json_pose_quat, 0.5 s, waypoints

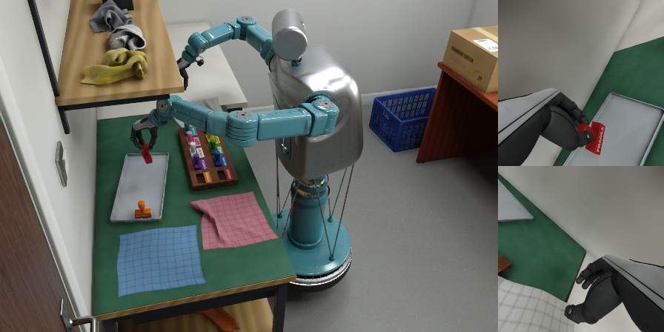R 511 -388 938, 0 0 -100, 100 -9 0, 44, tips 15 17 125, 22 76 125, 4 77 125. L 677 45 953, 6 -2 -100, -88 47 -6, 13, tips 15 -31 124, 21 -58 125, 4 -61 126. Base. Camera 660 1445 1901, -20 -77 -61, -97 25 1
{"right": {"position": [0.511, -0.388, 0.938], "rotation": [0.001, -0.739, -0.674, 0.002], "gripper": 0.044, "thumb": [0.015, 0.017, 0.125], "index": [0.022, 0.076, 0.125], "middle": [0.004, 0.077, 0.125]}, "left": {"position": [0.677, 0.045, 0.953], "rotation": [0.019, -0.514, 0.857, -0.025], "gripper": 0.013, "thumb": [0.015, -0.031, 0.124], "index": [0.021, -0.058, 0.125], "middle": [0.004, -0.061, 0.126]}, "base": [0.000, 0.000, 0.000]}

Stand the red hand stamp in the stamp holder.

{"right": {"position": [0.511, -0.388, 0.937], "rotation": [0.002, -0.740, -0.672, -0.001], "thumb": [0.015, 0.018, 0.124]}, "left": {"position": [0.578, 0.073, 0.958], "rotation": [0.013, -0.481, 0.876, -0.023], "gripper": 0.001, "thumb": [0.016, -0.051, 0.118], "index": [0.020, -0.045, 0.120], "middle": [0.005, -0.053, 0.122]}}
